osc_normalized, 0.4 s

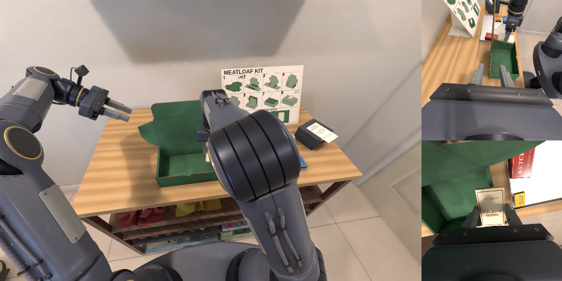R 465 -79 117, 1 -1 -100, -15 -99 1, 57. L 551 214 259, -1 -82 -57, -100 0 2, 35. Base. Head -8 47. Camera 52 -10 623, 67 -10 -73, -14 -99 0

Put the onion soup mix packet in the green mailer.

[0.028, 0.692, -0.063, 0.007, -0.001, 0.197, 0.01, 0.002, 0.003, -0.002, 0.000, 0.000, 0.000, 0.37, 0.000, 0.000, 0.000, 0.000, 0.000]
